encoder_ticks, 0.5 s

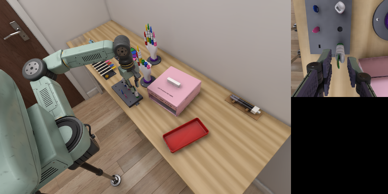R joints -91 107 77 121 68 93 58, 573 181 897, -1 0 -100, 100 0 -1, 25. Torso joints 584. Base. Camera 360 -337 1495, 28 55 -79, 78 -61 -15
1010,3267,2922,3421,2825,3103,2710,25,584,0,0,2048

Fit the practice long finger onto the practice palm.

1006,3252,2971,3447,2867,3057,2620,25,584,0,0,2048
